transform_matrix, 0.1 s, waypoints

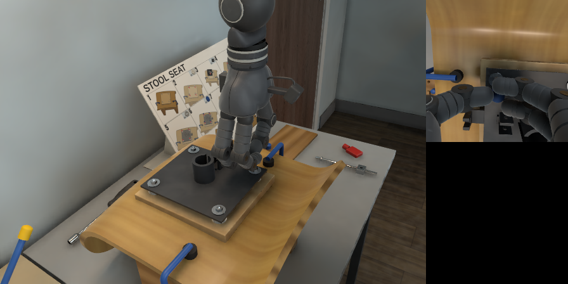R 411 -596 248, -1 0 -100, 78 63 -1, 3, tips 0 -16 159, 15 3 158, -15 16 161. Base. Camera 601 -107 625, -21 -81 -54, -95 29 -7
matrix: -0.629 0.777 -0.006 0.411 0.777 0.629 -0.003 -0.596 0.002 -0.006 -1.000 0.248; gripper: 0.003; thumb: 0.000 -0.016 0.159; index: 0.015 0.003 0.158; middle: -0.015 0.016 0.161
base: 0.000 0.000 0.000

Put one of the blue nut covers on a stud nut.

matrix: -0.629 0.777 -0.005 0.400 0.777 0.629 0.002 -0.587 0.004 -0.003 -1.000 0.245; gripper: 0.000; thumb: 0.000 -0.011 0.156; middle: -0.015 0.011 0.158
